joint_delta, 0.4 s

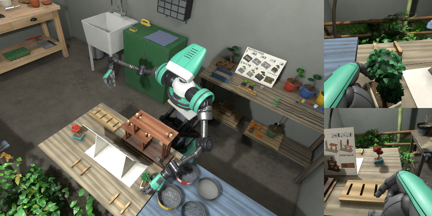R joints 18 63 27 100 100 -86 19, 468 -389 1042, -5 65 -76, 100 5 -2, 15, tips 15 26 124, 15 68 125, 6 44 74, -10 41 66, -21 39 59. L joints 41 40 -9 78 53 -58 33, 668 367 849, 24 -52 -82, -91 -42 0, 93, tips 15 7 124, 23 -101 125, 6 -101 125, -10 -40 66, -22 -39 60. Torso joints 202. Base. Camera 1063 833 2112, -50 -52 -69, -77 63 9

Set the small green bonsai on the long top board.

R500500500500500500500499t500500500i500500500m500500500r500500500l500500499 L499496497498496505501494t500496500i500504500m500504500r500500500l500500500 B500500500
